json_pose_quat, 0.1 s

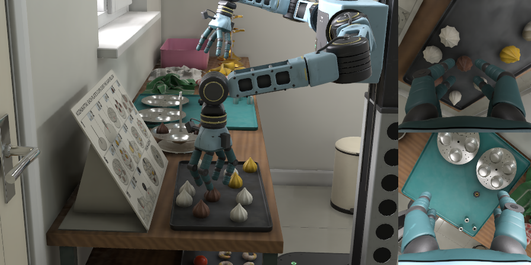R 458 -313 221, 28 19 -94, 57 -82 0, 112, tips 19 -66 131, 19 66 131, -19 66 131, -19 -66 131. L 432 530 56, 0 0 -100, -71 -70 1, 34, tips 19 25 131, 19 -25 131, -19 -25 131, -19 25 131. Base. Camera 407 1781 564, 4 -95 -30, -100 -5 1
{"right": {"position": [0.458, -0.313, 0.221], "rotation": [0.050, -0.940, -0.296, -0.165], "gripper": 0.112, "thumb": [0.019, -0.066, 0.131], "index": [0.019, 0.066, 0.131], "middle": [-0.019, 0.066, 0.131], "ring": [-0.019, -0.066, 0.131]}, "left": {"position": [0.432, 0.530, 0.056], "rotation": [0.002, 0.923, -0.385, -0.001], "gripper": 0.034, "thumb": [0.019, 0.025, 0.131], "index": [0.019, -0.025, 0.131], "middle": [-0.019, -0.025, 0.131], "ring": [-0.019, 0.025, 0.131]}, "base": [0.000, 0.000, 0.000]}

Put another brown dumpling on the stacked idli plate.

{"right": {"thumb": [0.019, -0.067, 0.131], "index": [0.019, 0.066, 0.132]}, "left": {"position": [0.431, 0.528, 0.038], "rotation": [0.000, 0.923, -0.385, 0.002], "thumb": [0.019, 0.024, 0.131]}}
